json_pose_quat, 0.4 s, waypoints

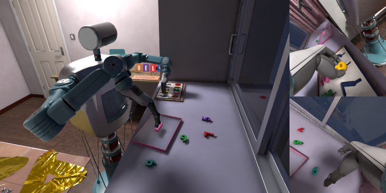R 471 -227 246, 0 0 -100, 100 0 0, 96, tips 15 -12 123, 21 106 124, 4 106 125. L 248 419 33, 0 0 -100, -32 95 0, 25, tips 16 -25 124, 21 -66 125, 4 -65 125. Base. Camera 774 -679 622, -48 75 -46, 86 51 -7
{"right": {"position": [0.471, -0.227, 0.246], "rotation": [0.000, -0.707, -0.707, 0.000], "gripper": 0.096, "thumb": [0.015, -0.012, 0.123], "index": [0.021, 0.106, 0.124], "middle": [0.004, 0.106, 0.125]}, "left": {"position": [0.248, 0.419, 0.033], "rotation": [0.001, 0.164, -0.986, 0.000], "gripper": 0.025, "thumb": [0.016, -0.025, 0.124], "index": [0.021, -0.066, 0.125], "middle": [0.004, -0.065, 0.125]}, "base": [0.000, 0.000, 0.000]}

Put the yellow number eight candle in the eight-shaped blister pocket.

{"left": {"position": [0.248, 0.419, 0.029], "gripper": 0.011, "thumb": [0.016, -0.036, 0.122], "index": [0.020, -0.059, 0.123], "middle": [0.004, -0.061, 0.124]}}
